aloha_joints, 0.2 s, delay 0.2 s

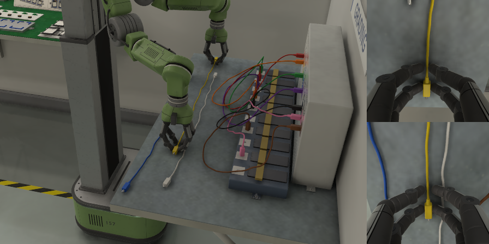R joints 42 -11 34 70 37 -113 -4, 359 -447 15, 0 -1 -100, 100 -1 0, 9, tips 19 -11 146, 18 14 147, -18 14 147, -18 -13 147. L joints -2 -27 34 88 38 -115 39, 367 190 15, 0 0 -100, -100 1 0, 5, tips 18 8 147, 18 -13 146, -18 -15 147, -18 12 147. Torso joints 827. Base. Camera 616 -1505 816, -18 81 -55, 97 23 2
[-0.028, -0.471, 0.585, 1.529, 0.665, -2.011, 0.684, 0.04, 0.018, 0.008, 0.147, 0.018, -0.013, 0.146, -0.018, -0.015, 0.147, -0.018, 0.012, 0.147, 0.728, -0.199, 0.598, 1.223, 0.644, -1.972, -0.072, 0.07, 0.019, -0.011, 0.146, 0.018, 0.014, 0.147, -0.018, 0.014, 0.147, -0.018, -0.013, 0.147, 0.827, 0.000, 0.000, 0.000]

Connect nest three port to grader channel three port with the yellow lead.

[-0.029, -0.468, 0.583, 1.524, 0.665, -2.010, 0.684, 0.00, 0.018, 0.000, 0.147, 0.018, -0.006, 0.147, -0.018, -0.015, 0.146, -0.018, 0.013, 0.147, 0.726, -0.196, 0.595, 1.219, 0.639, -1.972, -0.071, 0.00, 0.019, -0.004, 0.146, 0.018, 0.007, 0.147, -0.018, 0.013, 0.146, -0.018, -0.014, 0.146, 0.827, 0.000, 0.000, 0.000]
